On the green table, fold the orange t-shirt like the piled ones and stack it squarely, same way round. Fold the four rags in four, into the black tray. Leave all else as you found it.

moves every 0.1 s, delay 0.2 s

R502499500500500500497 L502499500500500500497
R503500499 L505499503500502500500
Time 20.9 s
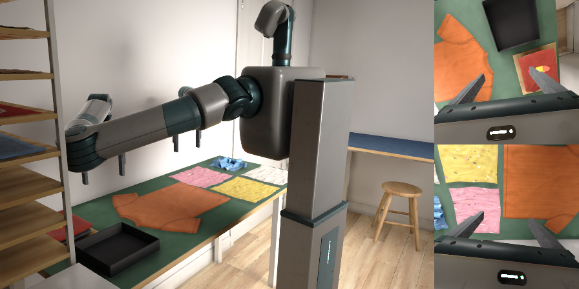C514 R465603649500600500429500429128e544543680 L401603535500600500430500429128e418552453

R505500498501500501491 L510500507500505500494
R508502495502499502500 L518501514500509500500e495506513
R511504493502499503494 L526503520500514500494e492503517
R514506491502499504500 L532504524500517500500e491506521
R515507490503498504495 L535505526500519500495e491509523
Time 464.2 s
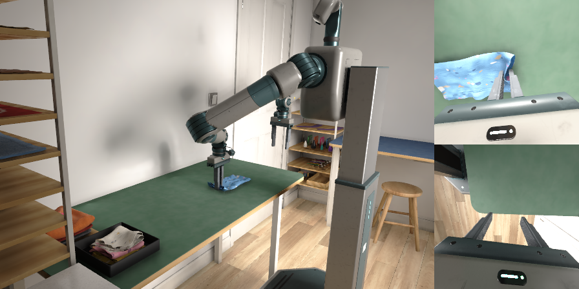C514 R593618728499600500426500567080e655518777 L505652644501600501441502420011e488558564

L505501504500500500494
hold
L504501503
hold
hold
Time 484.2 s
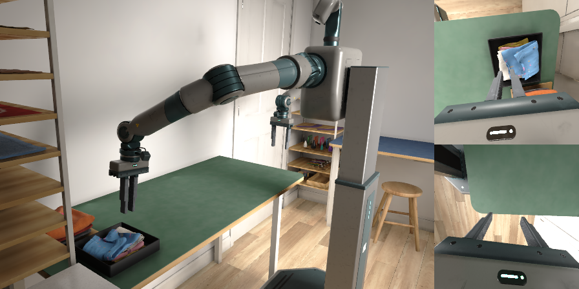C514 R593618727500600500426500567080e655517777 L428621509494599491443489419020e505514498

hold
hold
hold
hold
B500504500
B500516500
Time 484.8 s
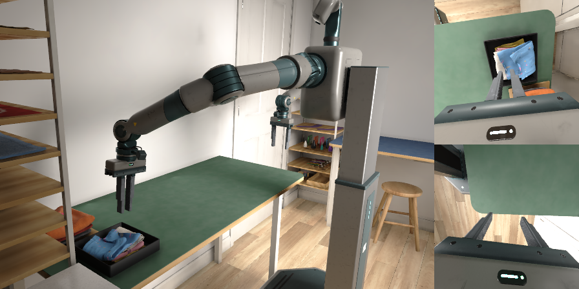C514 R593618728500600500426500567080e655517777 L426619506494599492441490420020e505514498

B500531500
B500543499
B500547499
B500542500
B500529500
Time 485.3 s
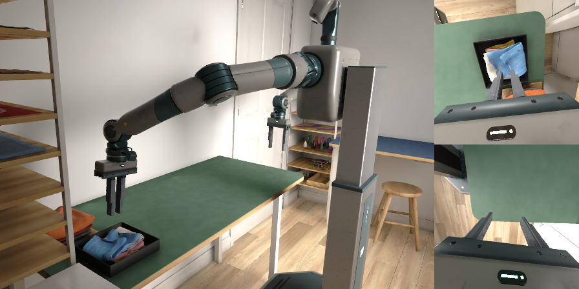C514 R586618718499600499426500568080e649517768 L418619496494599491441489420020e499514489

hold
L506491507
hold
hold
hold
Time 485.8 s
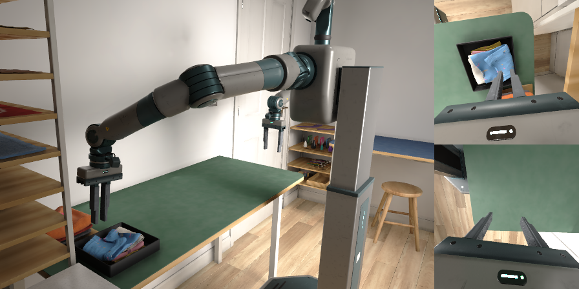C514 R580618710500600500426500568080e643517758 L412619488494599492441490420020e492513479

hold
hold
hold
hold
hold
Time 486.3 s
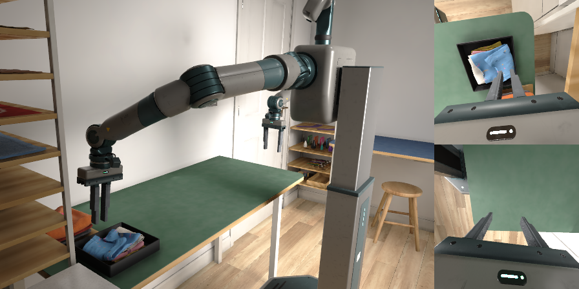C514 R579617709500600500426500568080e642517758 L412620488494600492441490420020e491514480

hold
hold
hold
hold
L502501502501498500504
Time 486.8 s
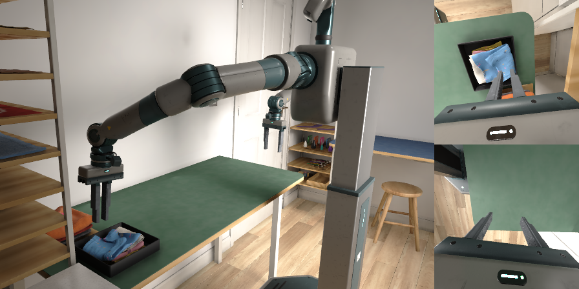C514 R580618709500600500426500568080e642517758 L412619488494599492441490420020e491514480

L503505505503495499513
L503512508505491498500
L503517511507488496509
L503520513508486496500
L504521514509486496506
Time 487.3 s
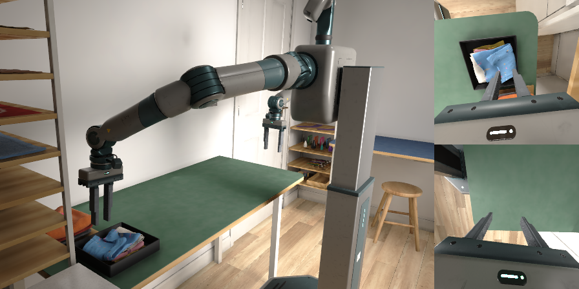C514 R580618709500600500426500568080e642517758 L413622490496600495446493416042e491515480

L504519513508487496500
L504517511507488497503
L503513509506490497500
L503510507504492498500
hold
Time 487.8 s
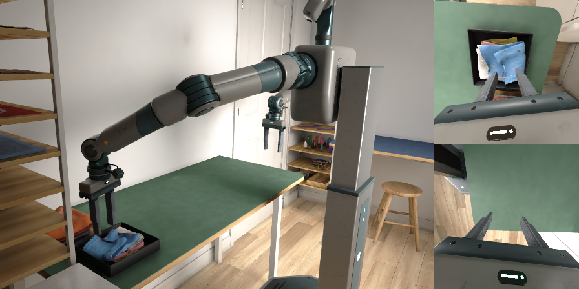C514 R580618709500600500426500568080e642517758 L414630494501600505461505408051e488521485

hold
L501500501501499500500
hold
hold
hold
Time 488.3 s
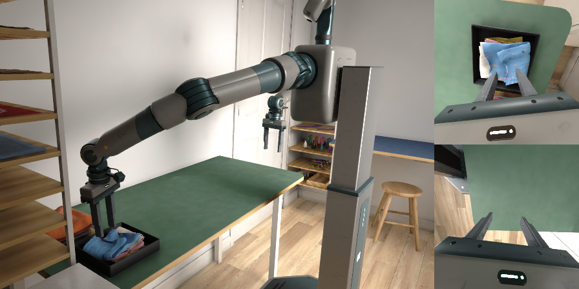C514 R580618709500600500426500568080e642517758 L414632496503600508466508406051e487523486

L499498498497501501500
L497498495494503502504
L494498490490505504500
L492498486487506506504
L490498484485507507500
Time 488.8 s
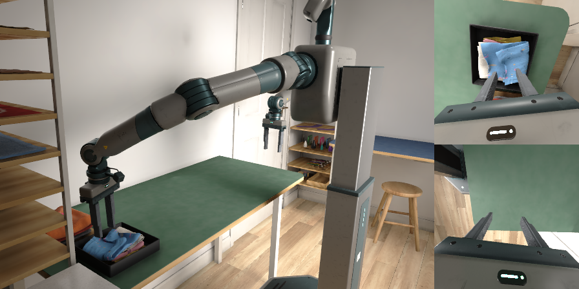C514 R580618709500600500426500568080e642517758 L413632495502600505465505407055e487523486

L490498484484507507503
L490498486484508507500
L491498487483507507506
L493499487483506508500
L494500488483504508507
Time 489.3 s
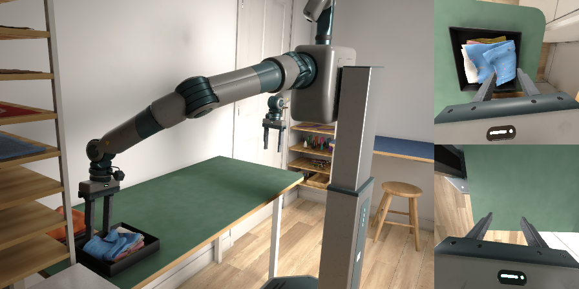C514 R580618709500600500426500568080e642517758 L409632489493599486457484411066e487522486

L495504489483503509500
L496508490483502509504
L498512494486501508500
L499513497489500506500
L500512499493500504500
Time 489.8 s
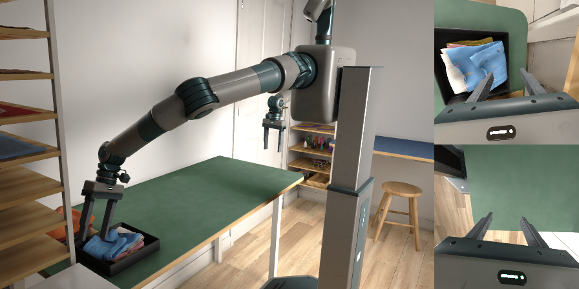C514 R580618709500600500426500568080e642517758 L406634484481592465456460420076e487523486

L501509500
L502506501
L504502502499500501500
L506500503
L508499504
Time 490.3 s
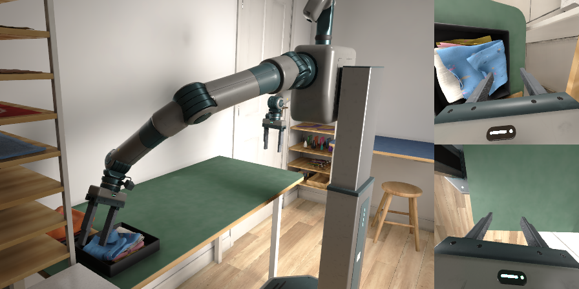C514 R580618709500600500426500568080e642517758 L406638484477588458458452423076e485527489

L508499505
L509499506
L509500507
L509499506
L508499506
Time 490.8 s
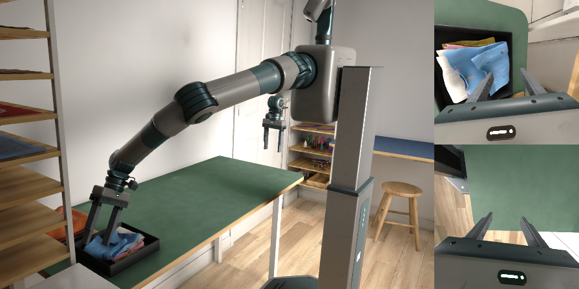C514 R580618709500600500426500568080e642517758 L409639486476587458458452423076e486526488

L507499505
L506499505
hold
L503499503
hold
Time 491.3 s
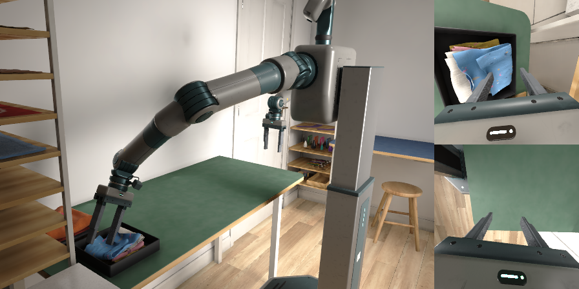C514 R580618709500600500426500568080e642517758 L411639488476587458458451423076e486526487

hold
hold
L501500500
hold
L501502499
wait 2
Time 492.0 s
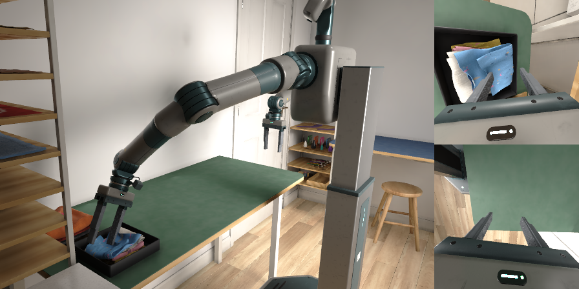C514 R580618709500600500426500568080e642517758 L411639488476587458458452423076e486526487

L501500500
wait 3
L502499501
L504498502
L505498504
L507498505
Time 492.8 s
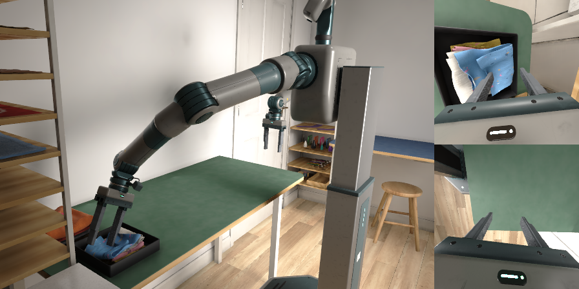C514 R580618709500600500426500568080e642517758 L411640488476588458458452423076e486526488

L507498506
L508498506
L507498506
L507498505
hold
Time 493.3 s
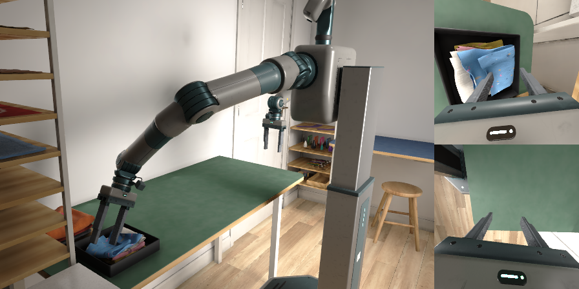C514 R580618709500600500426500568080e642517758 L413640490476587458458452423076e487526487

L505498503
hold
hold
hold
L501499500
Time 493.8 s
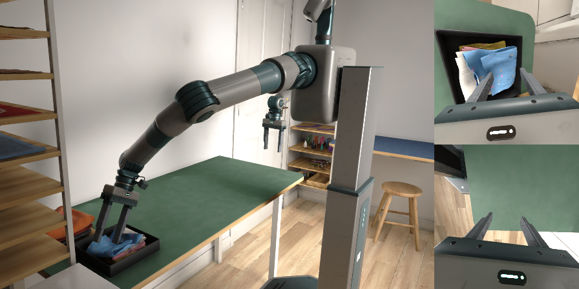C514 R580618709500600500426500568080e642517758 L415640491476587458458452423076e487525487

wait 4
L502499501
L503499501501500499500
L504499502
L504499503502500499500
L505499503503500499500
L505499503503500499500
L505499503503500498500
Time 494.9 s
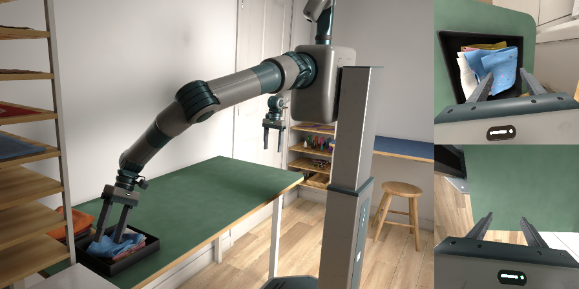C514 R580618709500600500426500568080e642517758 L415640492477588459457453423076e487525486

L505500504503500498500
L505500504503500498500
L504499503503500499500
L504499502
L503499502502500499500
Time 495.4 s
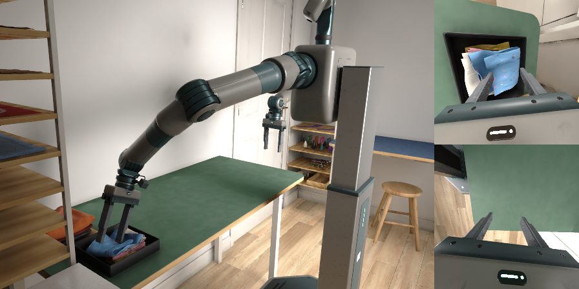C514 R580618709500600500426500568080e642517758 L417640493479590462456457421076e488525486

hold
L502499501
hold
hold
L503494503
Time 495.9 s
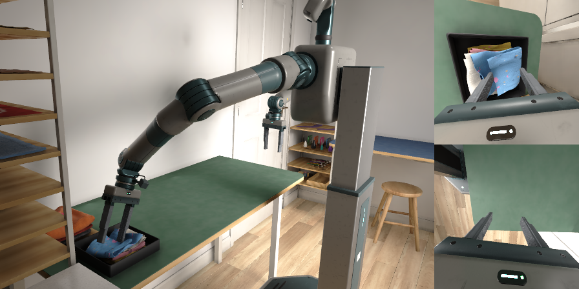C514 R580618709500600500426500568080e642517758 L418640493480591464456459420076e488524485

L504489506500500501496
L505482508
L506478509500500500497
L505478507500500500500
L504481504499500500494
L501485498498500501500
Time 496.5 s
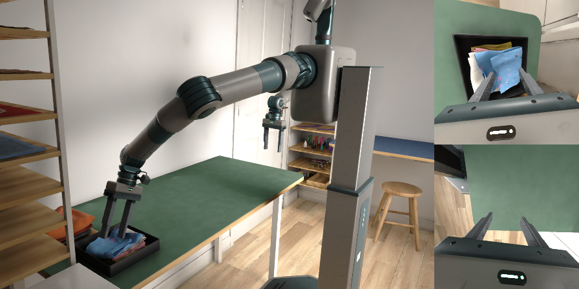C514 R580618709500600500426500568080e642517758 L419637495480591464456459420069e489522484

L498488490497500502494
L495491482496500503500
L493493476495500503500
L493496474495500502500
L492499475496500502500
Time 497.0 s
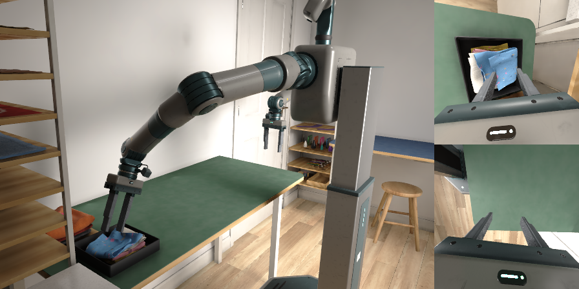C514 R580618709500600500426500568080e642517758 L419631494479590462457457421057e490519482

L493505478
L494511482498500501497
L496516488e493509509
L498519494
L500518498
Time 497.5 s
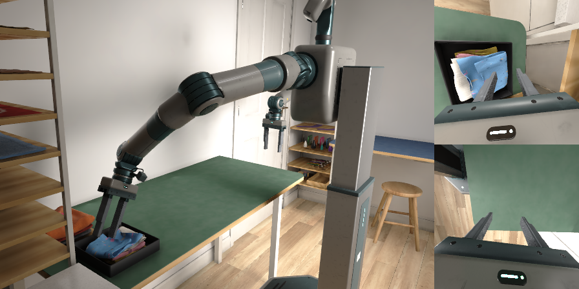C514 R580618709500600500426500568080e642517758 L415632485477588458458452423054e490520482

L501517500
L502514500
L501511499
L501507500
hold
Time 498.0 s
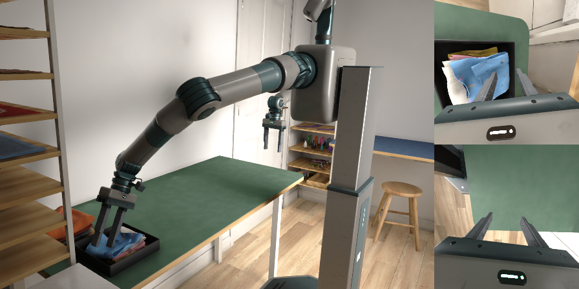C514 R580618709500600500426500568080e642517758 L414639483477587457458451424054e488523485

hold
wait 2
L502499501
L503499502
L505498504
L506498505
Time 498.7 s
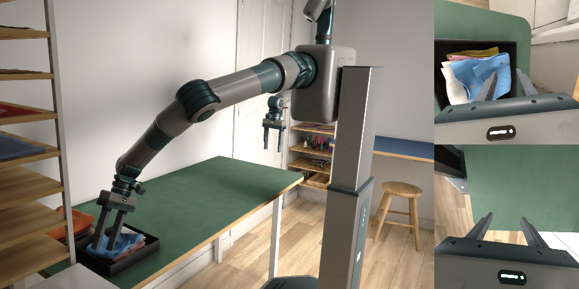C514 R580618709500600500426500568080e642517758 L414641483477587457458451424054e487525486

L507498506
L507498506
L507498505
L506499504
L506499504
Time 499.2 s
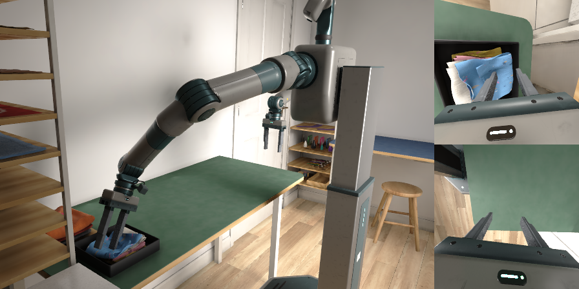C514 R580618709500600500426500568080e642517758 L416641485477587457458451424054e488524485

hold
hold
hold
L502499501
hold
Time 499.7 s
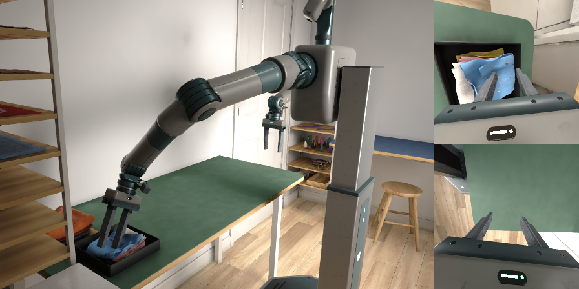C514 R580618709500600500426500568080e642517758 L418641486477587457458451424054e488524485

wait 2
L501489500
L501478500
L501467500
L502463500501498500500
L502471501503492501500
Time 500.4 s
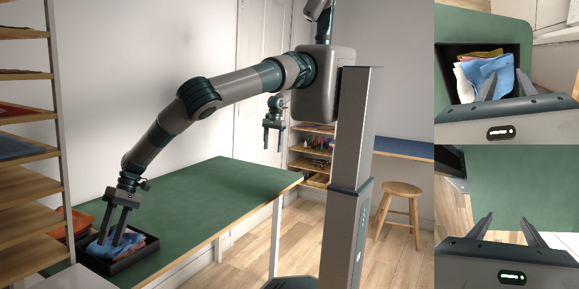C514 R580618709500600500426500568080e642517758 L418638486477587457458451424054e488523484

L503482500505486502497
L503492502507481502500
L504496501507479503500
L504498502507478503500
L505498502507478503500
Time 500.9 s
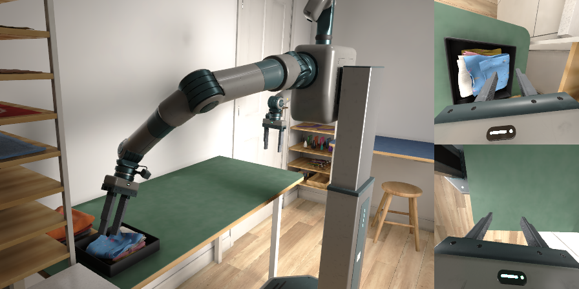C514 R580618709500600500426500568080e642517758 L418630487481589459470455416051e490518481

L505498503508477502500
L505498503508477502497
L505498503508477503500
L505498504508478503500
L506498504507478503500
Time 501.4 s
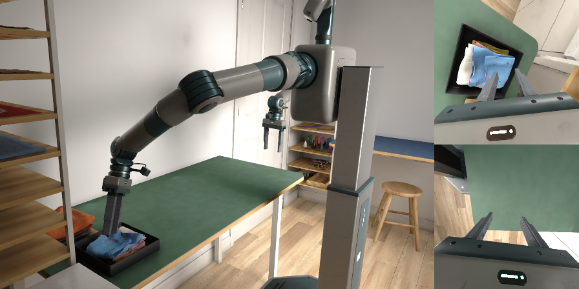C514 R580618709500600500426500568080e642517758 L420630487490593464498463407048e490518482

L506498504507478503500
L507499505507478502500
L507499505508478502497
L507499505508477502500
L507499505508477503500
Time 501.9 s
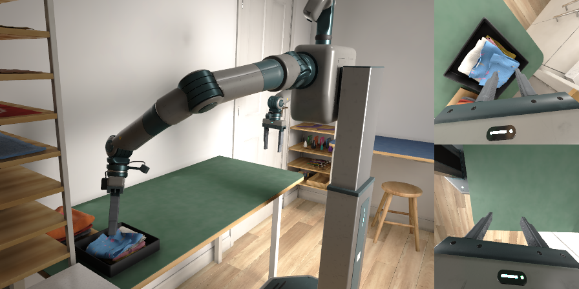C514 R580618709500600500426500568080e642517758 L421630489496596471526473407048e490518482

L507498505508477503500
L507498506508478503500
L507498506508478503500
L507498507508478503497
L507499507507478503500
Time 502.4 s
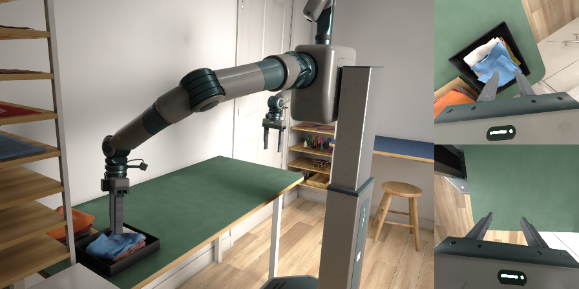C514 R580618709500600500426500568080e642517758 L424630491501598481554484417045e491517481

L508499507507478502500
L508499507508478502500
L508498506508478502500
L508498506507479502500
L507499506506482502497
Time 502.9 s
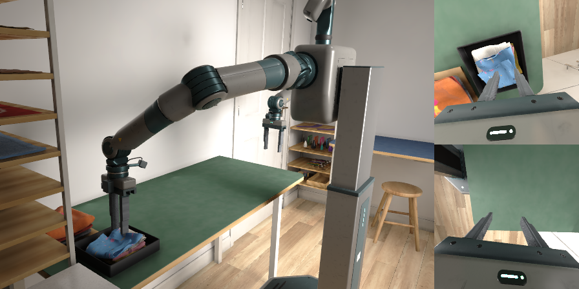C514 R580618709500600500426500568080e642517758 L426630493502600491576493435042e492515479

L506499505505485502500
L505499504504489502500
hold
hold
hold
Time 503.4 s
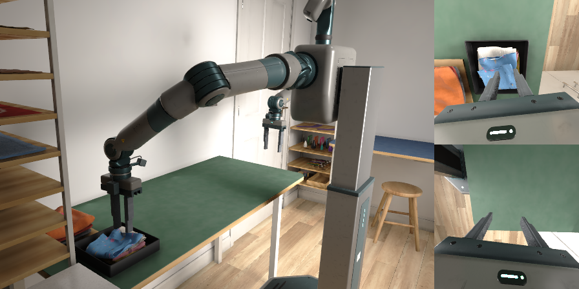C514 R580618709500600500426500568080e642517758 L428630495500600499588499453039e494512477

hold
L500499500500507500503
L499499500500515500505
L498499500500521500500
L497499500501524500503
L497499500501526500500
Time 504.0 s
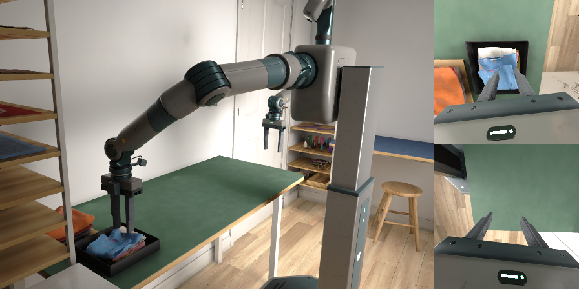C514 R580618709500600500426500568080e642517758 L428630495500600500587500450044e494512477

L497499500501526500500
L497499500500526500500
L497499500500526500504
L497499501500526501500
L497500501500526501503
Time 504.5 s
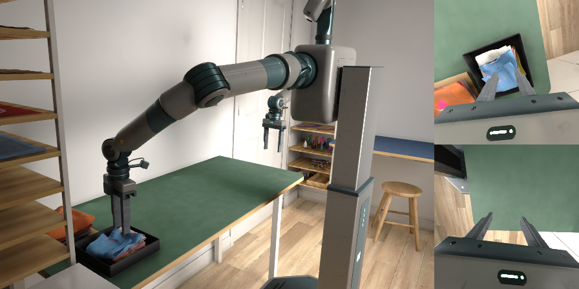C514 R580618709500600500426500568080e642517758 L427630495500600500565500424047e494513477

L497500501500525501500
L497500500500525500500
L497499500500525500500
L497499500501526500505
L498499500501526500500
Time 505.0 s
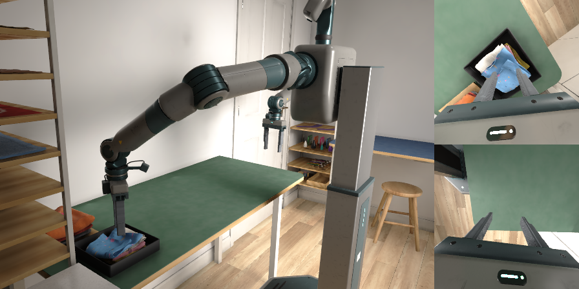C514 R580618709500600500426500568080e642517758 L425631495500600500536500407054e493514478

L498499500500526500500
L498499500500526500500
L497499500500526500505
L497499500500525500500
L497500500500525500500
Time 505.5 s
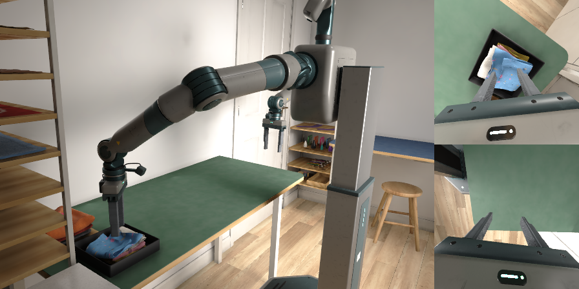C514 R580618709500600500426500568080e642517758 L423631495501600501503501400059e492516479

L497500500500525501500
L497500500501526501504
L498499500501526501500e496502503
L498499500500526500503
L497499500500526500500
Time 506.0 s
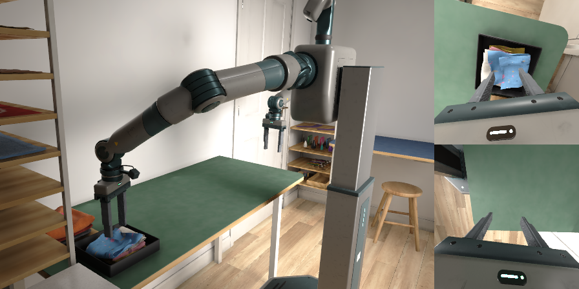C514 R580618709500600500426500568080e642517758 L422631495501600501469501405068e492517480

L497499500500525500500
L497499499500525500500
L498500500500524500500
L499502500500518500500
L500505500500511500503
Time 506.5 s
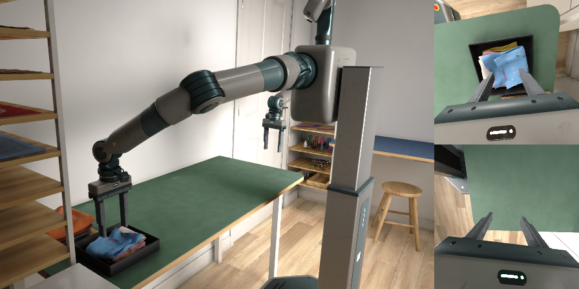C514 R580618709500600500426500568080e642518758 L420632495501600501439502421071e490518481

L501509501
L503513502
L504515503
L505515503
L506514505
